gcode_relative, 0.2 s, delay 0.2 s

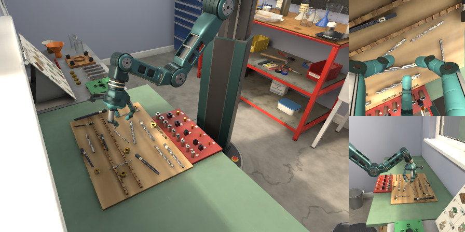R 539 -190 87, -16 -13 -98, -97 -18 18, 40, tips 0 -33 152, 23 13 153, -22 13 152. Base. Camera 1065 385 657, -69 -41 -60, -52 85 1

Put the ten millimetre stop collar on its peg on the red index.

G91 G1 X31.6 Y-22.0 Z15.2 A-12.7 B3.4 C17.0 S39.5
